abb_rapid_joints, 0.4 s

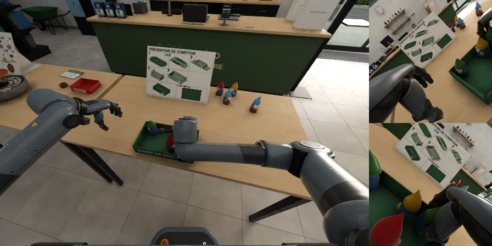R joints 50 36 -74 114 13 -93 97, 533 -9 824, 11 -2 -99, 97 -20 11, 36, tips 17 16 124, 25 68 125, 6 68 125, -14 61 121. L joints 0 64 0 127 59 -63 13, 531 310 913, 10 -4 -99, -92 37 -10, 62, tips 17 -7 124, 27 -86 125, 6 -86 124, -16 -87 121. Torso joints 592. Base. Head 0 48. Camera 129 0 1345, 67 0 -74, 0 -100 0
T_ROB_R: MoveAbsJ [50.2,36.0,-74.4,113.8,13.4,-92.6,97.0], vmax, fine, tool0;
T_ROB_R: g_MoveTo 36.1;
T_ROB_R: Set_thumb [16.8,15.6,123.7];
T_ROB_R: Set_index [25.4,68.0,124.7];
T_ROB_R: Set_middle [5.6,68.4,124.7];
T_ROB_R: Set_ring [-13.9,61.4,121.3];
T_ROB_L: MoveAbsJ [0.0,64.1,-0.5,126.9,59.1,-62.8,13.1], vmax, fine, tool0;
T_ROB_L: g_MoveTo 62.0;
T_ROB_L: Set_thumb [16.8,-7.4,123.9];
T_ROB_L: Set_index [27.1,-85.5,124.6];
T_ROB_L: Set_middle [5.6,-86.3,124.4];
T_ROB_L: Set_ring [-16.1,-86.5,121.5];
Set_torso [592.0];
Set_base [0.0,0.0,0.0];
Set_head [0.1,48.1];

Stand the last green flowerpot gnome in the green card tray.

T_ROB_R: MoveAbsJ [50.3,36.1,-74.2,114.0,13.6,-92.8,96.8], vmax, fine, tool0;
T_ROB_R: g_MoveTo 39.0;
T_ROB_R: Set_thumb [16.7,14.4,123.7];
T_ROB_R: Set_index [25.4,69.1,124.7];
T_ROB_R: Set_middle [5.6,69.6,124.7];
T_ROB_R: Set_ring [-13.9,63.9,121.3];
T_ROB_L: Set_thumb [16.8,-7.5,123.9];
T_ROB_L: Set_index [26.9,-85.7,124.6];
T_ROB_L: Set_middle [5.6,-86.2,124.1];
T_ROB_L: Set_ring [-16.4,-86.7,121.5];
